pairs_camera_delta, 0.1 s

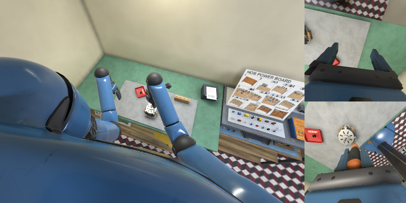R 12 12 781, 1 50 87, 59 70 -41, 30. L -276 -42 883, 0 50 87, -94 -29 17, 94. Base. Head 25 60. Camera 912, 0 -49 -87

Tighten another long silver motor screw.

R: position x=+0 y=-1 z=+0 rotation rx=+0.0 ry=-14.1 rz=-24.8 grip=-6 | L: position x=+0 y=+0 z=+0 | base forward=+0 left=+0 turn_left=+0.0 | head pan=-0.1 tilt=+0.0
